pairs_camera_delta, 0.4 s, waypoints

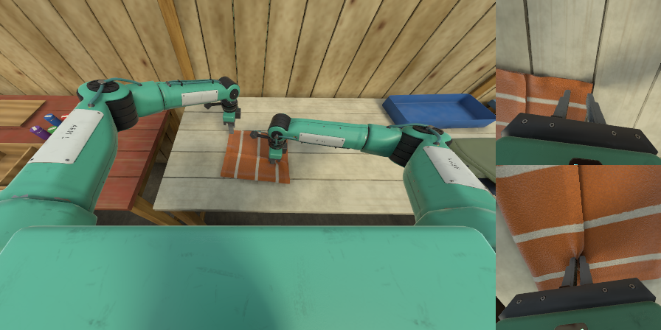R 110 -21 744, 1 52 85, 11 -85 52, 7. L -76 -178 805, 0 53 85, 10 -84 53, 32. Base. Head 0 58. Camera 1439, 0 -53 -85

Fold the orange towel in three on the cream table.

R: position x=+0 y=+0 z=-2 rotation rx=-0.2 ry=+0.2 rz=+0.0 grip=+1 | L: position x=+0 y=+0 z=+0 grip=+1 | base forward=+0 left=+0 turn_left=+0.0 | head pan=-0.1 tilt=-0.1
